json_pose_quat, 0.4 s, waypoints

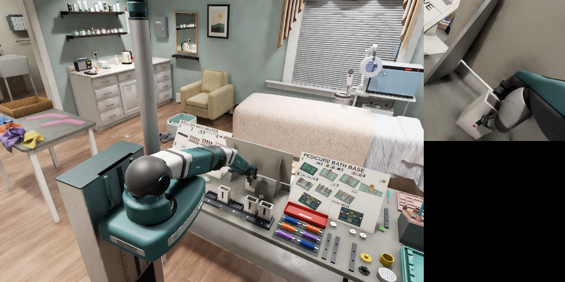R 143 773 82, 6 26 -97, 9 96 26, 32, tips 15 24 124, 21 71 125, 4 72 125. Base. Camera 436 -417 958, -37 80 -46, 90 43 1
{"arm": {"position": [0.143, 0.773, 0.082], "rotation": [0.022, 0.048, 0.990, 0.130], "gripper": 0.032, "thumb": [0.015, 0.024, 0.124], "index": [0.021, 0.071, 0.125], "middle": [0.004, 0.072, 0.125]}, "base": [0.000, 0.000, 0.000]}

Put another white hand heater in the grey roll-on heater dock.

{"arm": {"position": [0.143, 0.766, 0.128], "rotation": [0.022, 0.047, 0.990, 0.131], "gripper": 0.017, "thumb": [0.017, 0.041, 0.120], "index": [0.020, 0.058, 0.122], "middle": [0.004, 0.066, 0.124]}, "base": [0.000, 0.000, -0.001]}
